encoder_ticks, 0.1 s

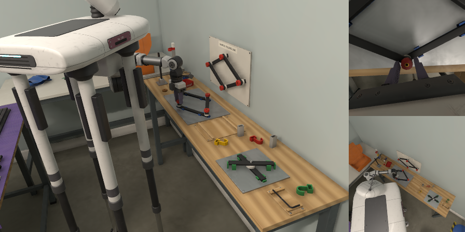R joints -39 90 90 137 90 89 -60, 530 -164 49, 0 -1 -100, -60 -80 1, 37. Torso joints 573. Base. Camera -803 -767 723, 80 38 -47, 39 -92 -9
1602,3076,3075,3603,3074,3060,1361,37,573,0,0,2048

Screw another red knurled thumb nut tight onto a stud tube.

1604,3077,3076,3605,3077,3061,1034,37,573,0,0,2048
